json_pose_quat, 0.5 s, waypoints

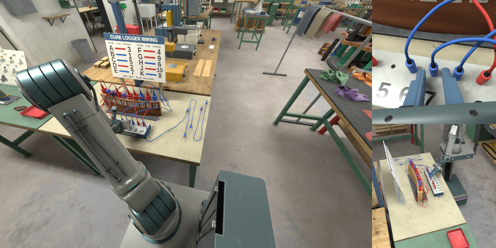R 432 -409 70, 19 -74 -64, -97 -26 1, 22. Base. Head -77 47. Camera -58 72 680, 15 -66 -73, -97 -22 0
{"arm": {"position": [0.432, -0.409, 0.070], "rotation": [0.263, 0.720, -0.550, 0.331], "gripper": 0.022}, "base": [0.000, 0.000, 0.000], "head": [-1.344, 0.821]}

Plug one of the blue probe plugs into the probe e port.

{"arm": {"position": [0.386, -0.380, 0.111], "rotation": [0.225, 0.626, -0.656, 0.357]}}
